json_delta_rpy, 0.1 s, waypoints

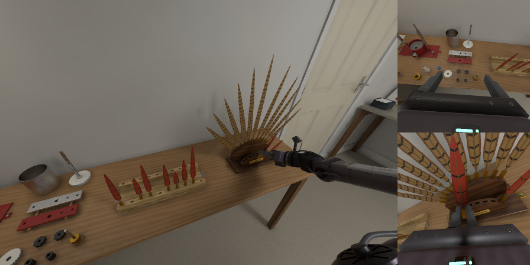R 544 -535 119, 86 22 -46, 0 -90 -44, 11. L 387 417 327, 71 0 -71, 0 -100 0, 100. Base. Head -20 35. Camera 135 -31 646, 77 -28 -58, -34 -94 0

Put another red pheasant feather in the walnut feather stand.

{"right": {"position": {"x": 2.7, "y": -29.3, "z": 1.2}, "rotation": {"roll": -2.3, "pitch": -0.1, "yaw": -0.3}, "grip": 0.06}, "left": {"position": {"x": 0.0, "y": 0.5, "z": -0.2}, "rotation": {"roll": -0.1, "pitch": 0.0, "yaw": 0.0}}, "base": {"forward": -0.4, "left": 0.2, "turn_left": 0.0}, "head": {"pan": 0.2, "tilt": 0.0}}
